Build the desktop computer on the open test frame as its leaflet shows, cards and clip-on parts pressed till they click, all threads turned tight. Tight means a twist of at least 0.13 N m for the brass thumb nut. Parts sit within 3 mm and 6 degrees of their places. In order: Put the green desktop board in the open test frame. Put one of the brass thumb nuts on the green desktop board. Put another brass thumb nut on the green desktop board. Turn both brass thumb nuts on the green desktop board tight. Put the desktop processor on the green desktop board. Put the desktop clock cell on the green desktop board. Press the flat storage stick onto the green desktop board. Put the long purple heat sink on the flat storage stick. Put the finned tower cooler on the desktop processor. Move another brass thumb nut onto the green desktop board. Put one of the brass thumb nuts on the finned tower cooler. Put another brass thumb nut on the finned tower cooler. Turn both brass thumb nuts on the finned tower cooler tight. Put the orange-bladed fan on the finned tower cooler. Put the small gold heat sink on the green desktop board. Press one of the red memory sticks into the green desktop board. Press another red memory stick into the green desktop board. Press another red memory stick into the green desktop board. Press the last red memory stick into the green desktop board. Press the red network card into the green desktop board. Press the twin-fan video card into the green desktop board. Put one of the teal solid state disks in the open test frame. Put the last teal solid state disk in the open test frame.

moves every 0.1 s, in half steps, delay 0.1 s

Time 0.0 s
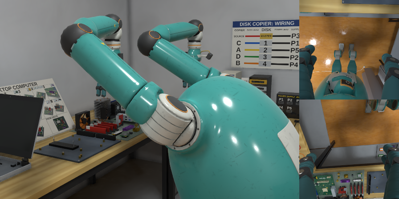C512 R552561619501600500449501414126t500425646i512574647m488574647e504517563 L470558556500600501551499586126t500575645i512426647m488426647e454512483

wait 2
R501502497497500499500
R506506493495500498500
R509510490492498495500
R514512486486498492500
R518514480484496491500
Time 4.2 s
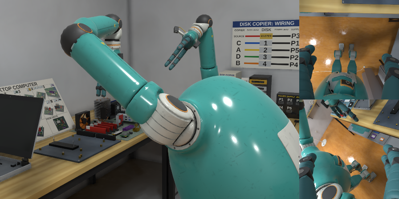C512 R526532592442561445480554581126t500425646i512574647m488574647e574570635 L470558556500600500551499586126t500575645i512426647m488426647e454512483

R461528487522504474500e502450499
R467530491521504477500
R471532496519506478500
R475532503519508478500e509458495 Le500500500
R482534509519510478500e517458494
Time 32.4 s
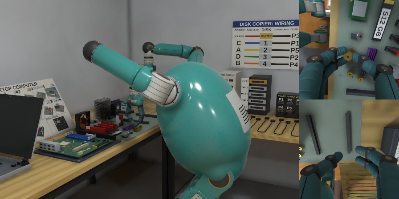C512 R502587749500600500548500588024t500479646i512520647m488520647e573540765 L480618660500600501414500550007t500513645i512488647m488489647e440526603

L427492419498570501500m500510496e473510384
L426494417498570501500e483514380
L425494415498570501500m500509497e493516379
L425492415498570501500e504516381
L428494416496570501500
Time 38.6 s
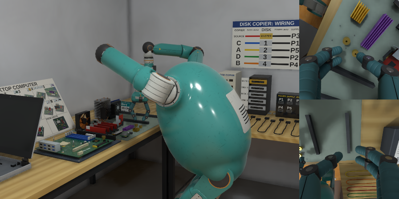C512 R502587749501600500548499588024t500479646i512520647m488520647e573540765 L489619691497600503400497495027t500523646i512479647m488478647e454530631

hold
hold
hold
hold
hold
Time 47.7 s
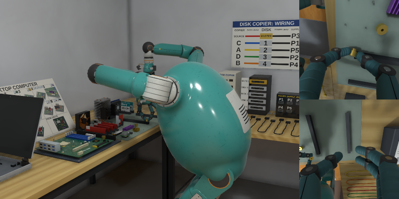C512 R502587749500600500548500588024t500479646i512520647m488520647e573540765 L500622698527593525411514542053t500522648i512496644m488408637e441554624

L496510489532500466500
L496508489529500470500
L496508491526500473500
L498508494521500477500
L498508494517500483500
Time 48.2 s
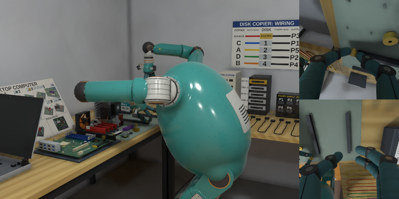C512 R502587749500600500548500588024t500479646i512520647m488520647e573540765 L500623696547575546415524547053t500522648i512496644m488408637e433568608

L500504496510500488500
L501502497507500491500
L500502500
hold
L500500500
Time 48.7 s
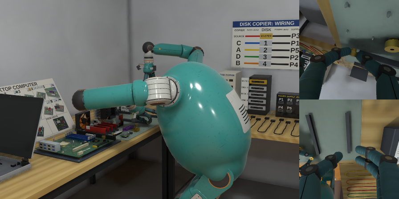C512 R502587749501600500548499588024t500479646i512520647m488520647e573540765 L500624695553567552417528549053t500522648i512496644m488408637e432576601

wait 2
L500502500
L500506500
L500510500
L500510500
L500508500
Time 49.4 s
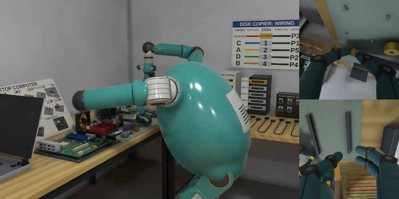C512 R502587749501600500548499588024t500479646i512520647m488520647e573540765 L500625695553567552417528549053t500522648i512496644m488408637e432577601

L500508500
L500508500
L500508500
L500500500
Li500500501
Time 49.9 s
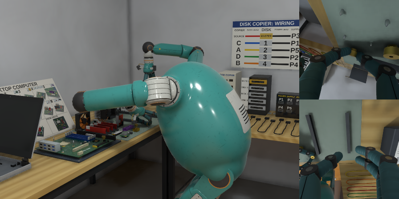C512 R502587749500600500548499588024t500479646i512520647m488520647e573540765 L500627695553567552417527549053t500522648i512496644m488408637e432578601

hold
hold
Li500503498
Li500505497
Lt500495498i500499501m500524510
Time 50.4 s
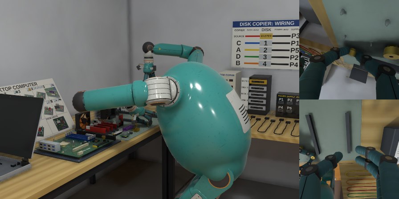C512 R502587749501600500548499588024t500479646i512520647m488520647e573540765 L500627695553567552417528549053t500521648i512493645m488408637e432578601

Li500497501m500530510
L500498500t500495498m500525507
Lm500516502
Lm500513500
Li500501500m500512500
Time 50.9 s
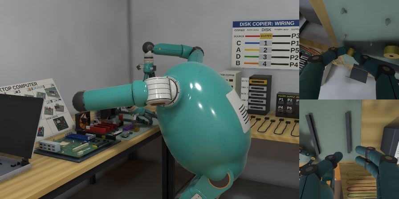C512 R502587749501600500548499588024t500479646i512520647m488520647e573540765 L500626695553567552417528549036t500517646i512489647m488440647e432578601

Lm500512500
Lm500512500
Lm500512500
Lt500499500m500512500
Lm500512500
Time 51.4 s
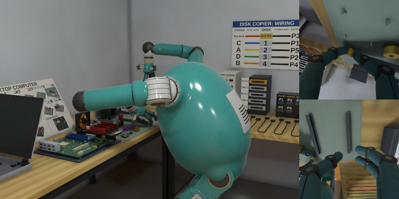C512 R502587749501600500548499588024t500479646i512520647m488520647e573540765 L500626695553567552417528549025t500517646i512488647m488460647e432578601

Lm500512500
Lt500497499i500503499m500499500
Lt500493498i500506498m500499500
Lt500495498i500504498m500497499
Li500505499
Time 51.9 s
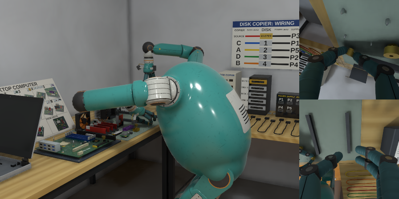C512 R502587749501600500548499588024t500479646i512520647m488520647e573540765 L500626695553567552417528549020t500515646i512489647m488466647e432578601

hold
L500498500t500497499
L499494498t500498500m500500501
L496478495499500503500i500505498m500499501
L490468495494500507500
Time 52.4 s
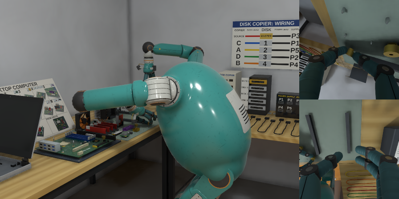C512 R502587749501600500548499588024t500479646i512520647m488520647e573540765 L500625695553567552417528549021t500515646i512489648m488466646e432577601

L479470501483496517500t500498499i500504498
L473480508470494528500
L471486513460492536500
L466488517456490542500
L466492517455490545500
